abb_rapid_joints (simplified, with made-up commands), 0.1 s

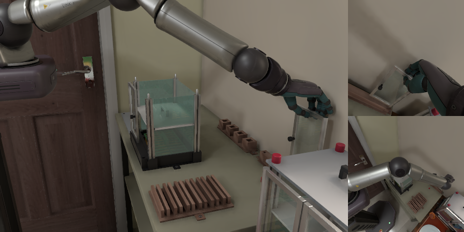R joints 28 76 -16 44 -88 -35 85, 781 -348 227, 38 0 -93, 93 0 38, 0, tips 18 55 117, 22 70 126, 4 70 125, -12 72 122, -28 89 109. Torso joints 838. Base. Camera 242 -944 506, 27 90 -35, 96 -29 -1
MoveAbsJ [28.2,75.7,-15.6,43.6,-88.0,-35.0,84.7], v10, fine, tool0;
g_MoveTo 0.0;
Set_thumb [17.6,55.3,116.8];
Set_index [22.0,69.8,126.3];
Set_middle [4.0,70.3,125.2];
Set_ring [-12.3,72.4,122.0];
Set_little [-27.8,89.3,108.8];
Set_torso [838.2];
Set_base [0.0,0.0,0.0];

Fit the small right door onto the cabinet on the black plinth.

MoveAbsJ [27.2,70.0,-17.1,47.9,-89.5,-36.3,87.1], v300, fine, tool0;
Set_thumb [20.5,69.7,107.6];
Set_index [21.3,59.9,124.3];
Set_middle [3.9,67.6,124.5];
Set_ring [-12.3,72.3,121.9];
Set_little [-27.7,89.1,108.8];
